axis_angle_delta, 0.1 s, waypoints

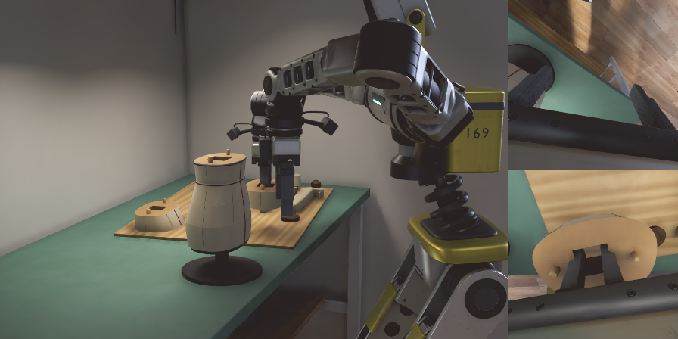R 328 -243 114, 0 0 -100, -23 -97 0, 22. L 320 200 199, 0 0 -100, 0 100 0, 110. Base. Camera 428 1486 524, -4 -98 -20, -100 4 0

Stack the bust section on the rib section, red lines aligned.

right position: 0.3 0.6 2.7; rotation: -0.15 0.19 0.97 0.5; gripper: 2.8
left position: -0.1 0.0 0.0
base: 0.0 0.0 0.1
